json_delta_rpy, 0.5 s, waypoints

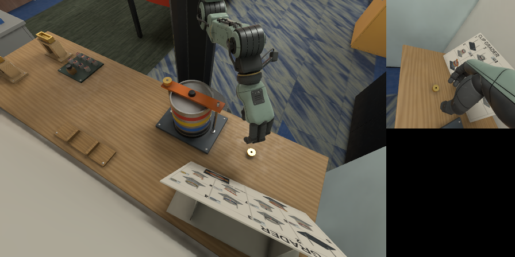R 617 10 144, -1 0 -100, 100 9 -1, 58, tips 19 18 149, 27 95 150, 5 95 150, -16 96 146. Base. Camera 868 -249 656, -48 12 -87, 23 97 0

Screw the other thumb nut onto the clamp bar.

{"arm": {"position": {"x": 46.2, "y": 25.2, "z": -81.3}, "rotation": {"roll": 0.1, "pitch": -0.8, "yaw": 5.8}, "index": {"index_x": 0.0, "index_y": -0.2, "index_z": 0.0}, "middle": {"middle_x": 0.0, "middle_y": -0.1, "middle_z": 0.0}, "ring": {"ring_x": 0.0, "ring_y": -0.1, "ring_z": 0.0}}, "base": {"forward": -0.1, "left": 0.0, "turn_left": 0.0}}
